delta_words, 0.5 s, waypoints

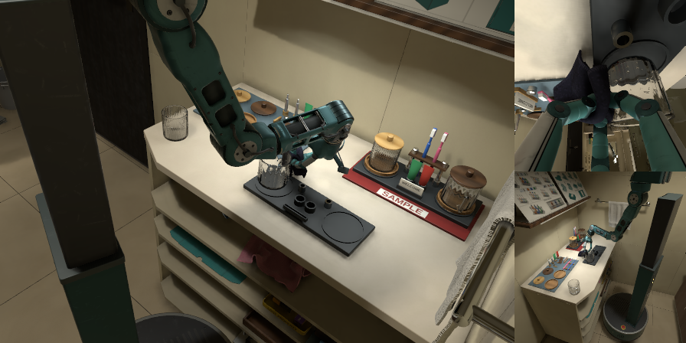R 172 731 965, -50 79 35, -85 -37 -38, 4, tips 0 -7 153, 10 6 152, -11 6 152. Base. Camera 821, 5 63 77, 100 -8 0

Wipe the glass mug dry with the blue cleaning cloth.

R left 1 down 9 near 1 open 33t500533476i466480468m535480468 B500500500
